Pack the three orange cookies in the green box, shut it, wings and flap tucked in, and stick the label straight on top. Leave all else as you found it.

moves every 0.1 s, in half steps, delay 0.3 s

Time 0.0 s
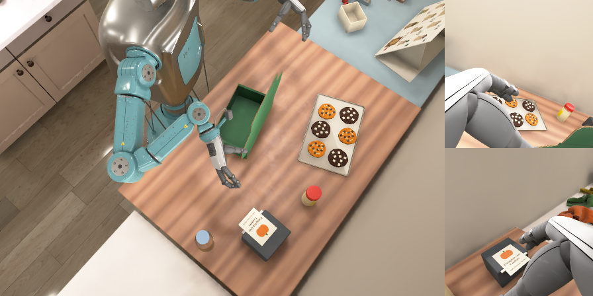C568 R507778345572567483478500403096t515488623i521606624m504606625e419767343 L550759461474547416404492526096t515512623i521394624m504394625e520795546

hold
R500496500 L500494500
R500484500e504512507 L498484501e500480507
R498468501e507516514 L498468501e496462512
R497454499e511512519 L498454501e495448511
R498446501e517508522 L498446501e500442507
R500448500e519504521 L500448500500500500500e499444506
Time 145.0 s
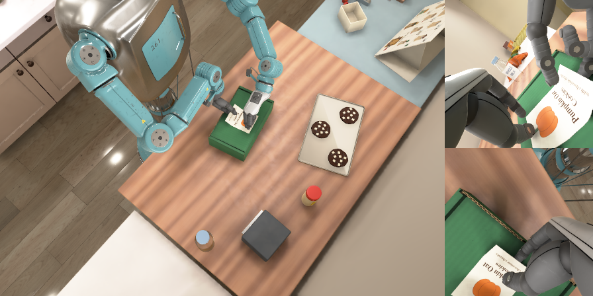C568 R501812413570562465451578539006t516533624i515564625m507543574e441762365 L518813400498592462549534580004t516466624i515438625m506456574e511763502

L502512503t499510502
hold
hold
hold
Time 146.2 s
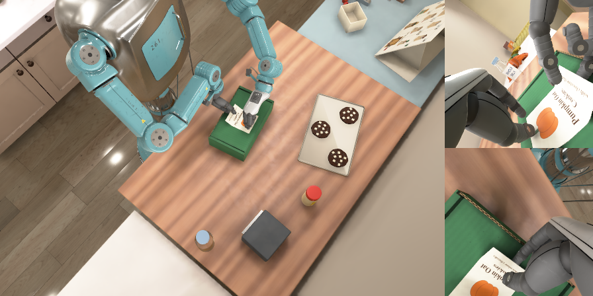C568 R500812413570562465451578539004t516533624i515561625m507543574e441762365 L518812400498592462549534580005t515467625i515438625m506456574e511763502

R486498507
R482498509 Lt499512502
R481498511 L501510502
R478496507 L496502501t499512502
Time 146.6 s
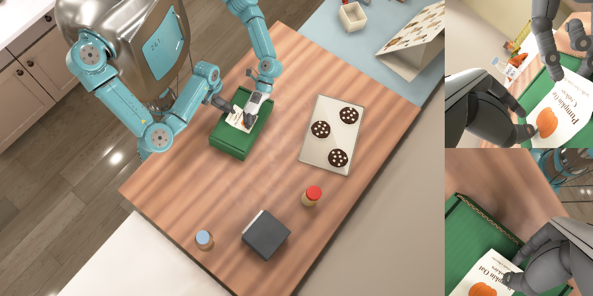C568 R499812414570562465451578539004t516533624i515561625m507543574e441763365 L518813400498592462549534580005t515467624i515438625m506456574e511763502

R475492502t500497500i500503500 L486492500502502499500t499512502
R473486492t500491500i500508500 L471492510
R471478478t500486500i500514500 L460498519
R470474462t500483500i500517500 L470510520t501494499
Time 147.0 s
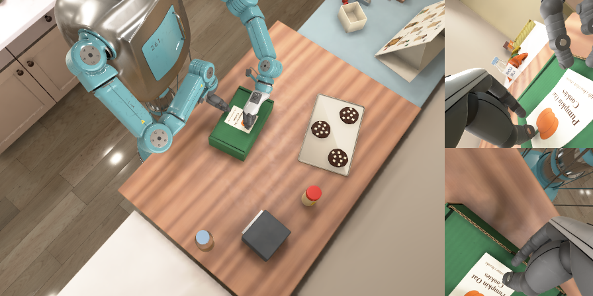C568 R495811415571562465451578539004t516533624i515561625m507543574e440764365 L518812400498592462549534580007t514469625i515438625m506456574e511763502

R470472448t500484500i500516500 L488518515t501491499
R474472433 L494510506t503490499
R480472427 L491498501t504493499
R483474427 L474494505e506496513
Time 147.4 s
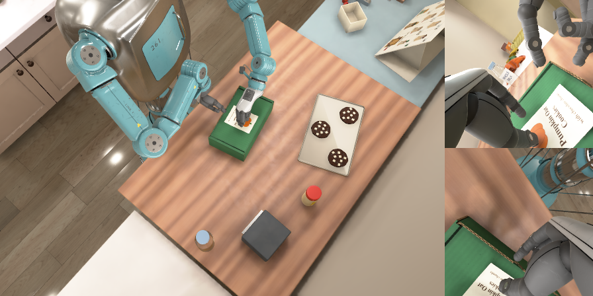C568 R489807411571562465451578539024t515520624i515574626m506543574e436762360 L512812402499593462550533580015t513477626i515438625m506456574e512764507

R485476431 L463494517t501499500e505496526
R488480438 L471508522t500501500e498504523
R491484443 L490518514e494508513
R494492451 L498508504t499501500
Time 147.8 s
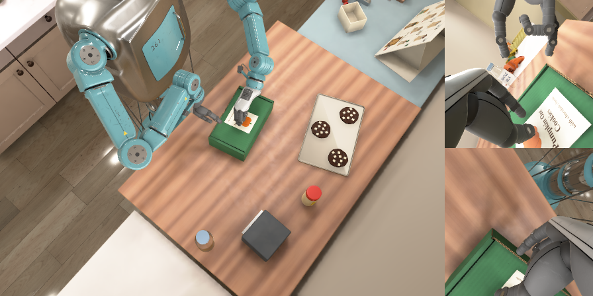C568 R484802399571562466451578539039t515510624i515584625m506543574e426756349 L510812403498593463550533580005t515467624i515438625m506456574e512764508

R497494456 L493492500
R497494463 L476486507t500503501
R497494471 L462490516t500501500
R498496479 L472508519
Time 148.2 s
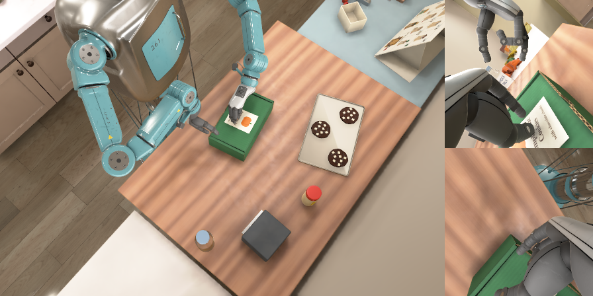C568 R482798385571562465451578539039t515509624i515584625m506543574e416750342 L505813407498593463550533580004t515466624i515438625m506456574e512764512

R499498484 L490520514
R501498490 L503518508
L501508502
L498494497
